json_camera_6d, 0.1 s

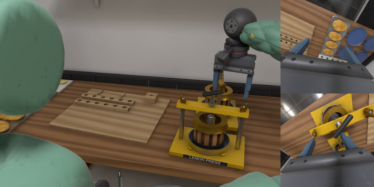R 283 -6 844, 2 90 43, -88 -19 44, 83. L -486 -155 964, 2 90 43, -99 -4 14, 110. Camera 582, -2 -90 -43
{"right": {"position": [0.283, -0.006, 0.844], "rotation": [-0.480, 0.385, -0.788, -0.877, -0.192, 0.440], "gripper": 0.083}, "left": {"position": [-0.486, -0.155, 0.964], "rotation": [-0.146, 0.429, -0.892, -0.989, -0.043, 0.141], "gripper": 0.110}}

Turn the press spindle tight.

{"right": {"position": [0.293, 0.001, 0.828], "rotation": [-0.417, 0.401, -0.816, -0.908, -0.157, 0.387], "gripper": 0.082}, "left": {"position": [-0.485, -0.155, 0.963], "rotation": [-0.146, 0.429, -0.891, -0.989, -0.043, 0.141], "gripper": 0.110}}
